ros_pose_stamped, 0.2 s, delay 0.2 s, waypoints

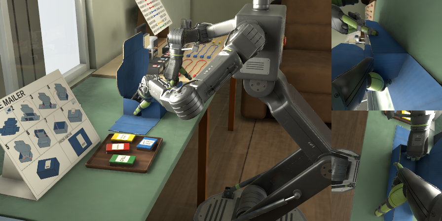R 338 -42 86, -24 -44 -86, 40 76 -50, 92, tips 15 -13 123, 25 145 94, 6 43 75, -10 40 66, -21 38 60. L 487 126 19, 61 0 -79, 3 100 3, 0, tips 15 -39 124, 20 -51 124, 4 -52 125, -12 -51 121, -28 -50 110. Base. Camera -142 1770 727, 27 -89 -37, -96 -29 -1
right_pose: {position: {x: 0.3378, y: -0.0418, z: 0.0865}, orientation: {x: -0.232, y: -0.937, z: 0.253, w: 0.066}}
right_gripper: {position: 0.0916}
right_thumb: {thumb_x: 0.0147, thumb_y: -0.0126, thumb_z: 0.1229}
right_index: {index_x: 0.0248, index_y: 0.1447, index_z: 0.0943}
right_middle: {middle_x: 0.0062, middle_y: 0.0433, middle_z: 0.0747}
right_ring: {ring_x: -0.0097, ring_y: 0.0403, ring_z: 0.0663}
right_little: {little_x: -0.0215, little_y: 0.0385, little_z: 0.0598}
left_pose: {position: {x: 0.4870, y: 0.1265, z: 0.0190}, orientation: {x: 0.021, y: 0.946, z: 0.008, w: 0.322}}
left_gripper: {position: 0.0000}
left_thumb: {thumb_x: 0.0149, thumb_y: -0.0395, thumb_z: 0.1241}
left_index: {index_x: 0.0200, index_y: -0.0512, index_z: 0.1241}
left_middle: {middle_x: 0.0038, middle_y: -0.0517, middle_z: 0.1246}
left_ring: {ring_x: -0.0119, ring_y: -0.0514, ring_z: 0.1208}
left_little: {little_x: -0.0279, little_y: -0.0501, little_z: 0.1097}
base: {forward: 0.0000, left: 0.0000, turn_left: 0.000}

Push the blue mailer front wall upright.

right_pose: {position: {x: 0.3399, y: -0.0411, z: 0.0866}, orientation: {x: -0.236, y: -0.937, z: 0.250, w: 0.066}}
right_gripper: {position: 0.0903}
right_index: {index_x: 0.0279, index_y: 0.1403, index_z: 0.1002}
right_middle: {middle_x: 0.0057, middle_y: 0.0429, middle_z: 0.0755}
right_ring: {ring_x: -0.0098, ring_y: 0.0404, ring_z: 0.0661}
right_little: {little_x: -0.0213, little_y: 0.0385, little_z: 0.0598}
left_pose: {position: {x: 0.4875, y: 0.1308, z: 0.0051}, orientation: {x: 0.020, y: 0.948, z: 0.016, w: 0.319}}
left_thumb: {thumb_x: 0.0188, thumb_y: -0.0691, thumb_z: 0.1098}
left_index: {index_x: 0.0196, index_y: -0.0381, index_z: 0.1185}
left_middle: {middle_x: 0.0045, middle_y: -0.0465, middle_z: 0.1215}
left_ring: {ring_x: -0.0123, ring_y: -0.0497, ring_z: 0.1200}
left_little: {little_x: -0.0269, little_y: -0.0490, little_z: 0.1093}
base: {forward: 0.0001, left: 0.0000, turn_left: -0.001}
